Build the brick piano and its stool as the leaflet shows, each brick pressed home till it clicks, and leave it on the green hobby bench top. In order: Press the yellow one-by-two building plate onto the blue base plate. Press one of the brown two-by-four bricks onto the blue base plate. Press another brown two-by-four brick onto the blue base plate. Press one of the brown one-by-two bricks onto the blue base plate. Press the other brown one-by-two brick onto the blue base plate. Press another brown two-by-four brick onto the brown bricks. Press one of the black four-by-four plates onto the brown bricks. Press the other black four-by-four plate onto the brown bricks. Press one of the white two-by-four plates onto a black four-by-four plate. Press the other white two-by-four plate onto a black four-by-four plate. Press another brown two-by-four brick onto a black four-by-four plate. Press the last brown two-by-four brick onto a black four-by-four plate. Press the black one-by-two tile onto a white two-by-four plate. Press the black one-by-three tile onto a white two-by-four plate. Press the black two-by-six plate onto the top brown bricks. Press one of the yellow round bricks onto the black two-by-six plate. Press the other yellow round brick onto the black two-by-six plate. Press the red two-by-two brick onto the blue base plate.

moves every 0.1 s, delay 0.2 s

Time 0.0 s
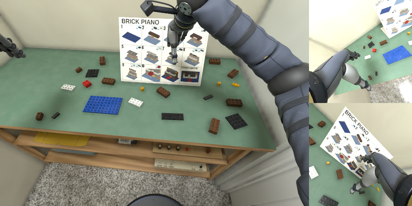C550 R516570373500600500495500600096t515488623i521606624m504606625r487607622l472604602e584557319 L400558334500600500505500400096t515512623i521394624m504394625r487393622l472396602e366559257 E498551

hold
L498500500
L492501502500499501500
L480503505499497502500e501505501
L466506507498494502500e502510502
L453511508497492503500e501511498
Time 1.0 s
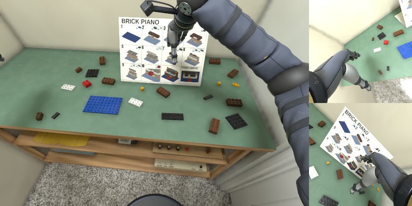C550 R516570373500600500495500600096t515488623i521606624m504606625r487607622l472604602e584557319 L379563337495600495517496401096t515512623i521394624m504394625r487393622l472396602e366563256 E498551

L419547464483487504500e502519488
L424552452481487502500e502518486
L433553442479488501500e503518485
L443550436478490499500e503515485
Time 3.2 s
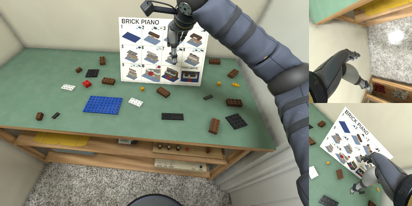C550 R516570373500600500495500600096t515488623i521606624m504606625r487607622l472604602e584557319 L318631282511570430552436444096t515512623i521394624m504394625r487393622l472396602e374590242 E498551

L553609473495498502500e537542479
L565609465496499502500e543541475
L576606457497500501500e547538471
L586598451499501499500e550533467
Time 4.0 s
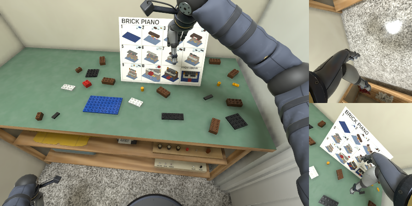C550 R516570373500600500495500600096t515488623i521606624m504606625r487607622l472604602e584557319 L371717254513562423555431453096t515512623i521394624m504394625r487393622l472396602e408622223 E498551

L589535458504498494500e542503474
L578524465504498494500e536501478
L563516473503498495500e529499483
L545509481502498496500
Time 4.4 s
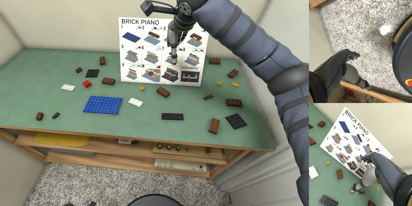C550 R516570373500600500495500600096t515488623i521606624m504606625r487607622l472604602e584557319 L408737236517564426551429451096t515512623i521394624m504394625r488393622l472396602e429626210 E498551

L526505490501499497500
L510502496
L502500499
hold
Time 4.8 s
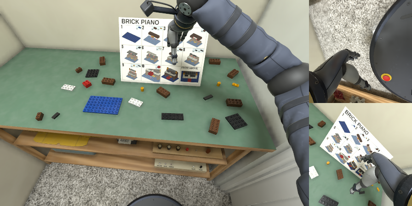C550 R516570373500600500495500600096t515488623i521606624m504606625r487607622l472604602e584557319 L434744226524566429547428449096t515512623i521394624m504394625r487393622l472396602e438626205 E498551

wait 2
Ri499500500m500495500r500499500
Ri497500500m500471496r500482501l500495503
Ri495500500m501447477r501452490l503467506
Rm502449460r502439461l507440489
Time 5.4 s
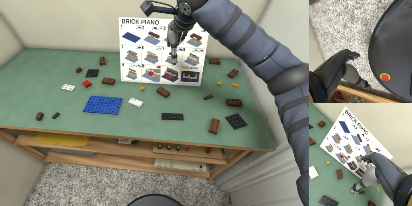C550 R516570373500600500495500600096t515488623i521606624m504605625r487606622l472604602e584557319 L434744225524566429547428450096t515512623i521394624m504394625r487393622l472396602e438626205 E498551

Ri497500500m502471456r502458450l507444459
Rl502473455
Rm500499490r501498482l501496474
Rm500499497
